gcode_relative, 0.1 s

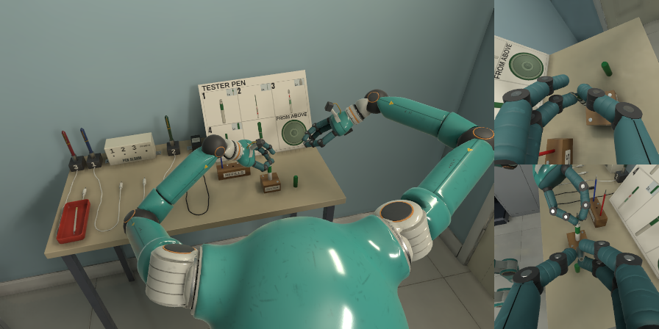R 547 -185 188, 14 80 -58, 99 -17 0, 1, tips 0 -8 146, 12 11 148, -12 8 146. L 570 -59 128, 32 -76 -56, -86 2 -51, 3, tips 0 9 145, 12 -17 147, -12 -5 144. Base. Camera -361 136 863, 78 -10 -62, -17 -98 -6

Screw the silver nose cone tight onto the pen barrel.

T1 G91 G1 X-0.3 Y2.6 Z0.5 A-4.0 B0.6 C0.0 S0.0
T2 G91 G1 X0.0 Y0.0 Z0.0 A0.0 B0.0 C0.0 S2.7
